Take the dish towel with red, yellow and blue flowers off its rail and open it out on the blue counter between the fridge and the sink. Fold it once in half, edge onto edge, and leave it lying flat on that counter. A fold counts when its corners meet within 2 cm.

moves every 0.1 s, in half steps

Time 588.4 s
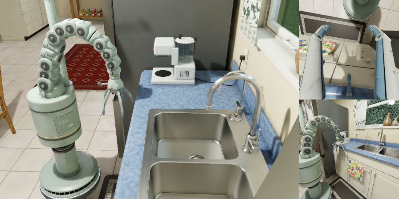C530 R446712597500600500575500566182t500400692i595469692m559581692r441581692l405469692e410595604

hold
R498506500
R500520500e500518500
R500532500e500534500
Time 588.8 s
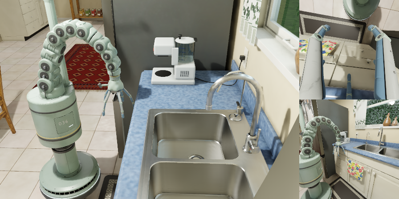C530 R446715597500600500575500566182t500400692i595469692m559581692r441581692l405469692e411597604

R500536500e496538500
R500526500e498528500
R500514500e500514500
hold
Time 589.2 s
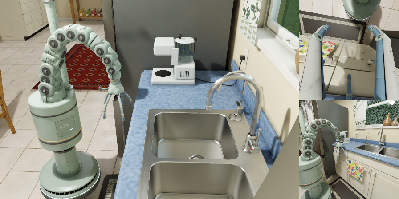C530 R446719597500600500575500566182t500400692i595469692m559581692r441581692l405469692e410603604

hold
R486526489500496498500t500503500i497501500m498498500r502498500l503501500
R475554479498492496500t500509500i492503500m495493500r505493500l508503500
R471566475498490494500t500511500i489504500m493491500r507491500l511504500
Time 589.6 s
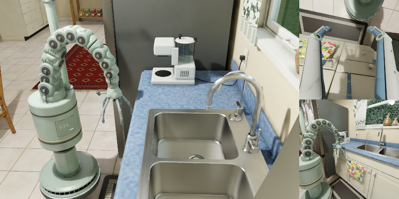C530 R443727594502600500572499569173t500407692i588471692m555575692r445575692l412471692e410605602

R473564477498488492500t500510500i490503500m494491500r506491500l510503500
R471564477498488492500t500507500i490503500m494491500r506491500l510503500
R475564477498490494500t500505500i490503500m494491500r506491500l510503500
R475564477498490494500t500505500i490503500m494491500r506491500l510503500
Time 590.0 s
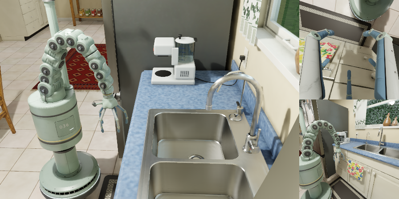C530 R438740589507600499566496575147t500417692i574476692m546563692r454563692l426476692e411613595

R479564477496490492500t500507500i490503500m494491500r506491500l510503500
R479566477496490490500t500508500i490503500m494491500r506491500l510503500
R483566473495490488500t500508500i489503500m493491500r507491500l511503500
R488566467495490486500t500509500i489503500m493491500r507491500l511503500
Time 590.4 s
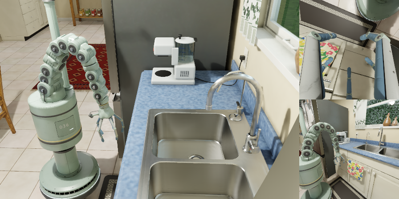C530 R434754583514599497560493580120t500428692i561480692m537551692r463551692l439480692e412623588

R488568467495490486500t500509500i489503500m493491500r507491500l511504500
R492568464495490486500t500509500i489504500m493491500r507491500l511504500
R496564462495490486500t500509500i489504500m493490500r507490500l511504500
R498566462495490486500t500510500i495502500m497496500r503496500l505502500
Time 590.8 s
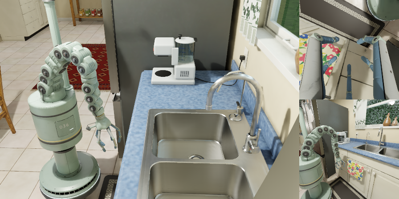C530 R433768576524597496553490584092t500441692i547485692m529539692r471539692l453485692e414638579

R502566462495490486500t500510500i495502500m497496500r503496500l505502500
R502566466495490486500t500511500
R506564466495490486500t500503499i493502499m496494499r504494499l507502499
R507562468495490480500t500513497i479507495m487482495r513482495l521507495
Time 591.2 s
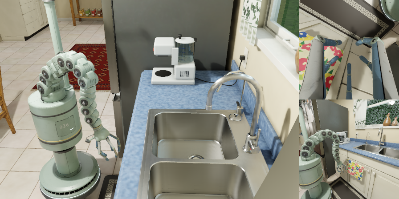C530 R435782568534594496545488588076t500451691i540487691m525534691r475534691l460487691e415654570

R505564470495490474500t500501500i499500500m500499500r501499500l501500500
R505562472495492470500t500501501i508498501m505507501r495507501l492498501
R505562474495492470500m507510502r493510502
R507562474495490470500
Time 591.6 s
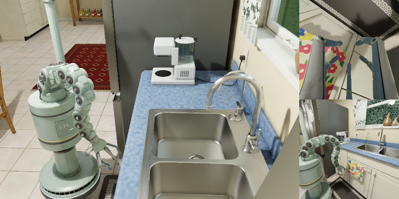C530 R438794563553585496536482592077t500455691i542486691m526536691r474536691l458486691e410674560

R507562474495490470500e431608431
R509562474495490470500
R509562472497490470500
R513560477497490470500
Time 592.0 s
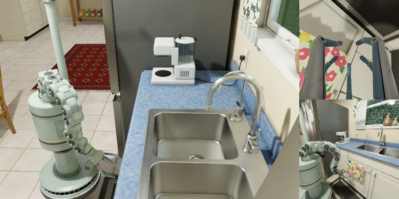C530 R441807558569572500525477594077t500455691i543486691m526536691r474536691l457486691e394697546

R513554477497492472500
R507534484497496482500
R498514490
hold
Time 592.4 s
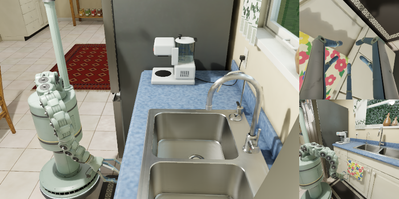C530 R443812556577564500519476595077t500455691i543486691m526536691r474536691l457486691e380712540

hold
hold
hold
R544502502500504500500
R586502506500510500500
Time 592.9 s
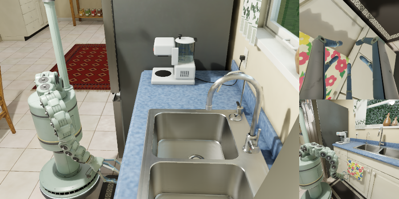C530 R445812555577564500520476595077t500455691i543486691m526536691r474536691l457486691e383712541

R598502511500512500500
R584502510500514498500
R568502507498514498500
R554500505498512498500
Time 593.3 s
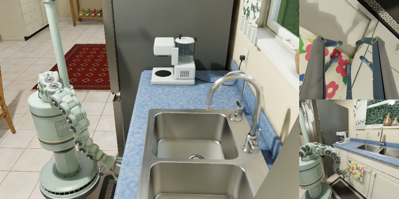C530 R464813556577563493529476593077t500455691i543486691m526536691r474536691l457486691e400712552

R540500502500508500500
R530500499500504500500
R520500499
R514500499
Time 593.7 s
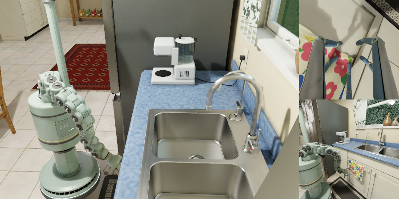C530 R470813556577563490532476592074t500455691i543486691m526536691r476533690l457486691e405712556

R510500498r497505501
Rr495507502l498499501
Rr494509503
Rr493510503
Rr492511503l496499501
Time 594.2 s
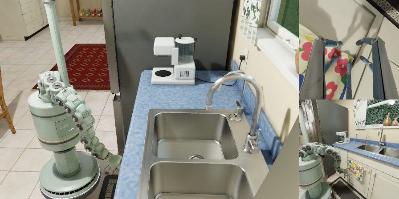C530 R471813556577563490532476592073t500455691i543486691m526536691r477531690l459487691e405712556

Rr491512503l496499501
Rr491513503l496499502
Rr490514503l495499502
Rr489515503
R510498498500496500500t500505500i496501500m497496500r500500502l504501500
R508496496500490500500r501498501l505502500
R506494494500490502500t500505500i496501500m497496500r502498501l505502500
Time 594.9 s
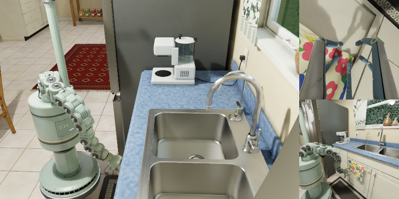C530 R471812556578562492529476593066t500459691i540487691m524533691r479529691l464488691e404712554

R504496496t500505500i496501500m497496500r502497501l504501500
R504496500t500505500i496501500m497496500r502497501l504501500
R504496500t500505500i496501500m497496500r502497500l504501500
R504496500t500505500i496501500m497496500r503496500l504501500
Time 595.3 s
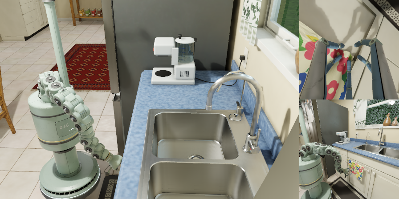C530 R472811556577563494527476593054t500465691i536488691m521529691r482524691l470490691e405710554

R504496498t500505500i496501500m497496500l504501500
R504496498t500505500i496501500m497496500r502497500l503501500
R504496500t500505500i496501500m497496500r502497500l503501501
R504496500t500505500i496501500m497496500r502497500l503501501
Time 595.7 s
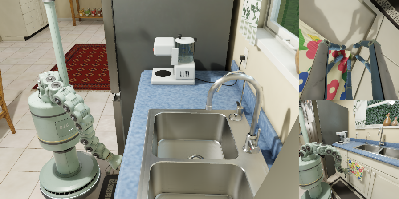C530 R472810556577563494527476593042t500472691i531490691m517523691r486520691l475492691e405709554

R504496500t500505500i496501500m497496500r502497500l503501500
R504496500t500505500i496501500m497496500r502497500l504501500
R504496500t500505500i496501501m497496500r502497501l504501501
R504496498t500505500i496501501m497496500r502498501l503501501
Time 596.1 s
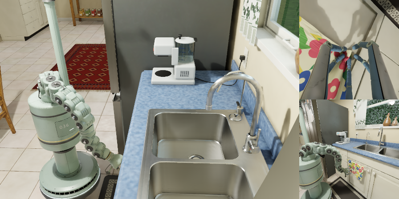C530 R473810556577563494527476593029t500479691i526492691m513518691r489515691l481494691e406708554

R504496498t500505500i496501500m497496500r502497500l504501500
R504496500t500505500i494502500m497496500r503497500l505501500
R504496500t500505500m497496500r502497500l504501500
R504496500t500505500i495502500m497496500r502497501l504501500
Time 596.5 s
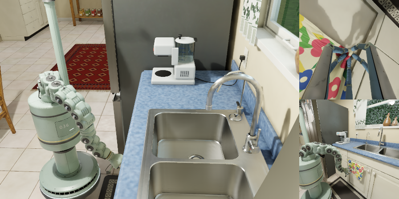C530 R474809556577563494527476593016t500486691i520494692m509513691r492510691l487496691e407707555

R504496500t500505500i494502500m497496500r502497501l504501500
R504496502t500505500i495502500m497496500r502497501l504501501
R506496500t500505500i495502500m497496500r503496500l504501500
R506496500t500505500i494502500m497496500r504495500l505502500
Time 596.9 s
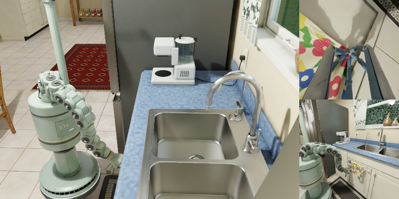C530 R474808556577563494527476593006t500492692i513496692m506508691r494508692l489497692e407706555

R508496500t500506500i494502500m497496500r504494499l506502499
Rt500507499i494502499m497495500r501498499l507502499
Rt500508498i492502498m496494499l508503498
R510498500t500508498i492503498m495493498l504501498
Rt500504498m498497498
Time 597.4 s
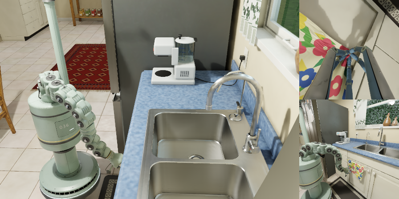C530 R474807556577564494527476593004t500494693i510497693m505507693r494508692l490497692e407706555

Rt500510495i488504494m492489494r507491495l512504495
Rt500522489i471509485m482475485r517477486l528509486
Rt500533482i457514474m474464474r525465476l542514475
Rt500536479i454515471m471461470r528462472l546515471
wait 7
R502500500
R478500501
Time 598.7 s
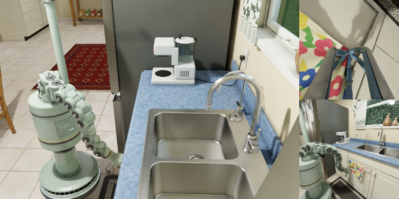C530 R474807556577563494527476593001t500495693i508498692m504506692r495507691l492497692e407706555

R454500504
R458502504500500500500
Ri456514472
hold
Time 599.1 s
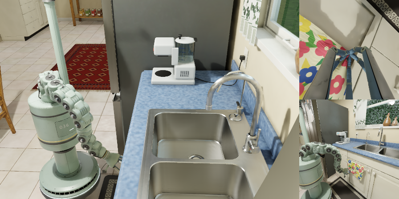C530 R468807556577563494527476593001t500495693i507498692m504506692r495506691l493498692e404706554

hold
hold
hold
hold
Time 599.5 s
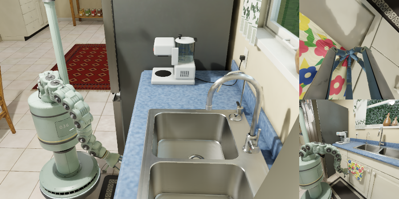C530 R468807556577563494527476593001t500495692i507498692m504506692r495506691l493498692e404706554

Rt500521488i473509484m482475482r516478486l526509486
Rt500494498i507498499m504506499r506492495l509503495
hold
Rt500492499i508497500m504506499
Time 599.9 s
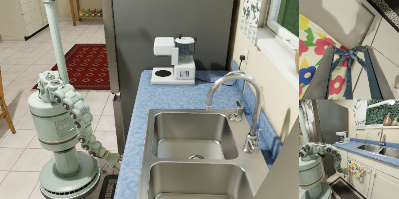C530 R468807556577563494527476593007t500492690i512496690m507510691r495507691l491497692e404706554

Rt500489501i510497501m505507500
Rt500488501i510497501m506508501
Rt500490501m505507501
hold
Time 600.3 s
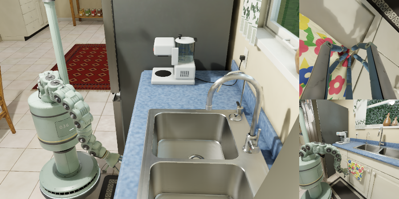C530 R468807556577563494527476593024t500477691i523493692m514519692r495507691l491497691e404706554

hold
Rt500499500
hold
hold
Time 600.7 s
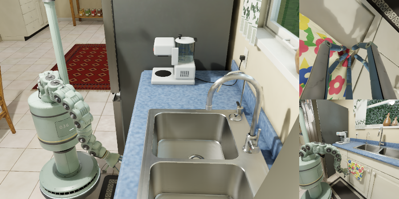C530 R468807556577563494527476593027t500475691i524492692m515520692r495507691l491497691e404706554

hold
hold
hold
hold
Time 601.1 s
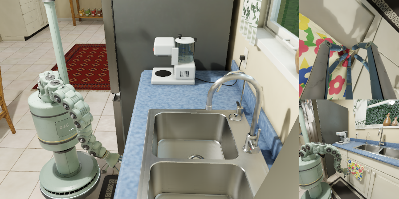C530 R468807556577563494527476593027t500475691i524492692m515520692r495507691l491497691e404706554

hold
hold
R458486492501504512500
R417470484503510524500
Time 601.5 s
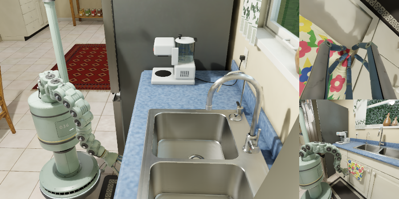C530 R462806555574567493530477593027t500475691i524492692m515520692r495507691l491497691e405703554

R407458478503512530500
R417454476504510532500
R427442471504508532500
R437428467505504528500
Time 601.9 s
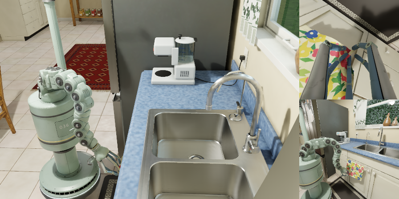C530 R444795550557581490541482590027t500475691i524492692m515520692r495507691l491497691e408683557

R445416469505502528500
R451406468505502528500
R457400472505504528500
R465400474505504526500
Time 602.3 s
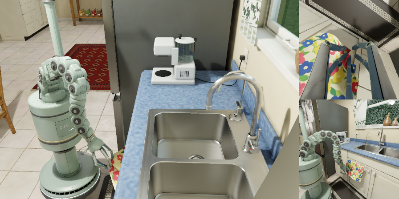C530 R432777544541591493546487588027t500475691i524492692m515520692r495507691l491497691e405656556

R477408479503502520500
R485418481501500514500
R489426485
R493430486500500506500
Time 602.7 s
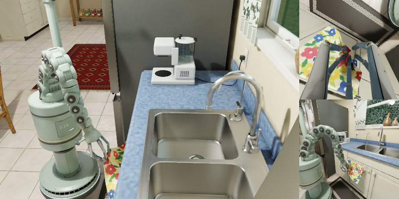C530 R429760541533594493547490588027t500475691i524492692m515520692r495507691l491497691e393636551

R491434488e411458476
R493432488500500504500e414462488
R493416488502500504500e416458500
R495402488502500504500e419456510
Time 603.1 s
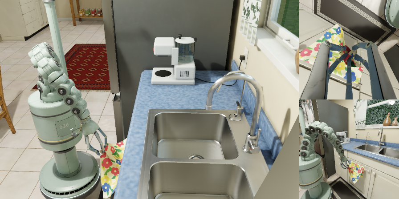C530 R427744538531595493548491587027t500475691i524492692m515520692r495507691l491497691e375627549

R494394490502500504500
R496392490
R500392494
R500394498502502502500
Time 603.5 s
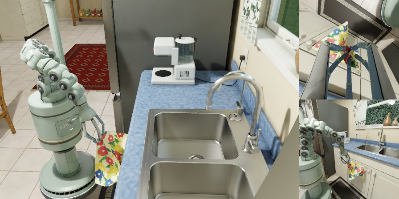C530 R426722537530595493548491587027t500475691i524492692m515520692r495507691l491497691e363617553

R502394498
R500394498500500498500
R500392498e479444529
R500392498500500498500
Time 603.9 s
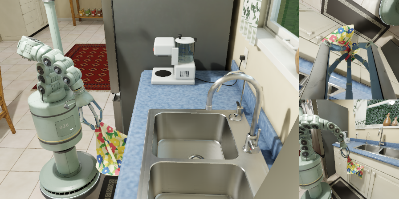C530 R426699536531595493548490587027t500475691i524492692m515520692r495507691l491497691e357607559

R502394500500500498500
R500394498498500496500
R500396500498500494500
R500396500498500494500
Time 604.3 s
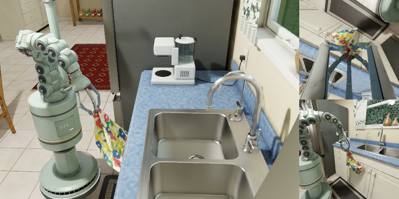C530 R426677536534594493548489587027t500475691i524492692m515520692r495507691l491497691e353597564

R502396502498500490500
R502394504499500488500
R504398506499500488500
R506398508497500488500
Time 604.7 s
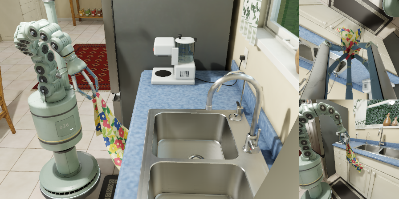C530 R427655538542590491547487587027t500475691i524492692m515520692r495507691l491497691e349589569

R507396512497498486500
R505398512497498486500
R507400512497498486500
R509400514497500484500
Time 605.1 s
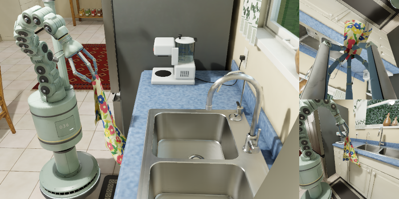C530 R429633540551585490544484588027t500475691i524492692m515520692r495507691l491497691e347581574

R511402519499500482500
R513402521497498480500
R515404525497498480500
R517404529497498480500
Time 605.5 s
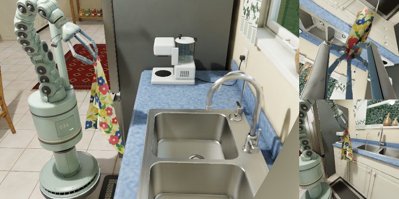C530 R432611545563577488541480589027t500475691i524492692m515520692r495507691l491497691e345575579

R519406531497498480500
R519412527497498480500
R511448517
R506480506498500494500
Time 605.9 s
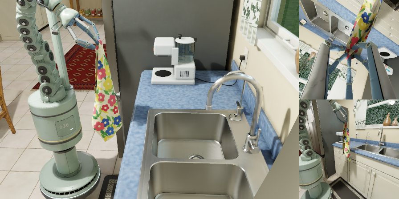C530 R436597549570570487538478590027t500475691i524492692m515520692r495507691l491497691e346571584

hold
hold
hold
R498500498
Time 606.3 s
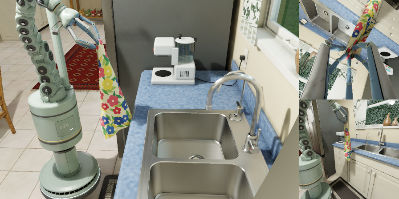C530 R436597550571569487538478590027t500475691i524492692m515520692r495507691l491497691e346571584

hold
R498500498
R498500498
hold
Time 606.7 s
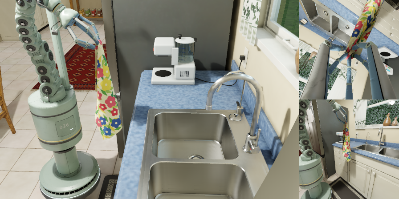C530 R436597549571569487538478590027t500475691i524492692m515520692r495507691l491497691e345571584

hold
hold
hold
hold
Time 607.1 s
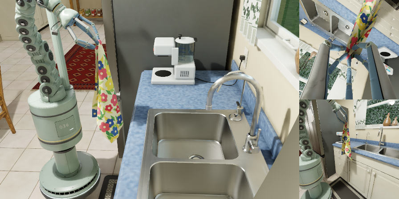C530 R436597549571569487538478590027t500475691i524492692m515520692r495507691l491497691e345572584

hold
hold
hold
hold
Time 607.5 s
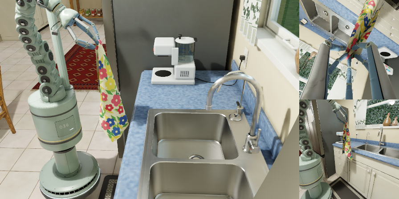C530 R436597549571569487538478590027t500475691i524492692m515520692r495507691l491497691e345572584

hold
hold
hold
hold
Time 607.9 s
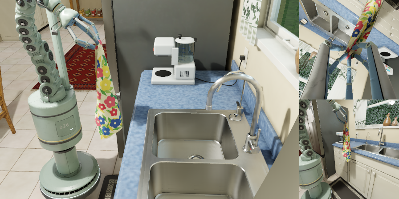C530 R436597549571569487538478590027t500475691i524492692m515520692r495507691l491497691e345572584

hold
hold
hold
hold
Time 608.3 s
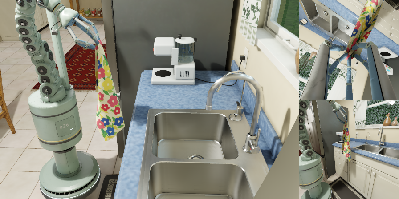C530 R436597549571569487538478590027t500475691i524492692m515520692r495507691l491497691e345572584

hold
hold
hold
hold
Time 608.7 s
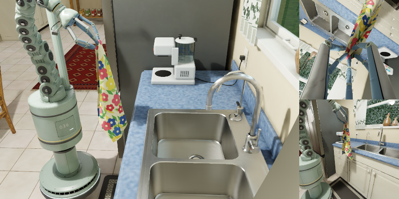C530 R436597549571569487538478590027t500475691i524492692m515520692r495507691l491497691e345572584

hold
hold
hold
hold
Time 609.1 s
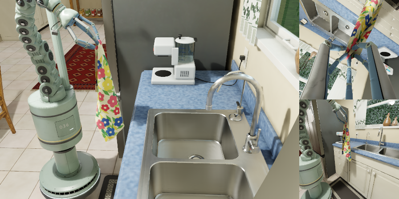C530 R436597549571569487538478590027t500475691i524492692m515520692r495507691l491497691e345572584

hold
hold
hold
hold
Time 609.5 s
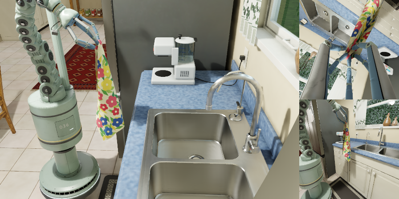C530 R436597549571569487538478590027t500475691i524492692m515520692r495507691l491497691e345572584

hold
hold
hold
hold
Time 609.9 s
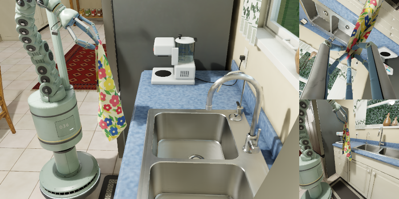C530 R436597549571569487538478590027t500475691i524492692m515520692r495507691l491497691e345572584

hold
hold
hold
hold
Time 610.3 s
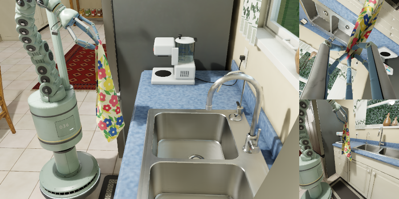C530 R436597549571569487538478590027t500475691i524492692m515520692r495507691l491497691e345572584

hold
hold
hold
hold
